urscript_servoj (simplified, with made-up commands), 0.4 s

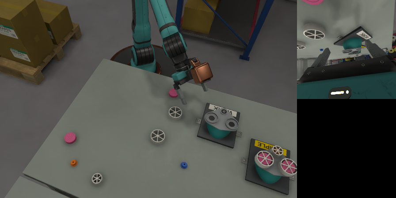R joints -24 -11 119 26 31 -36, 611 294 82, 53 47 -71, -67 75 1, 110. Camera 1244 164 884, -59 -6 -80, -11 99 0
servoj([-0.4116, -0.1842, 2.0772, 0.4551, 0.5330, -0.6229])
rq_move(0)

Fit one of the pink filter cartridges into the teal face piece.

servoj([-0.4163, -0.3595, 2.2695, 0.0030, 0.4473, -0.0040])
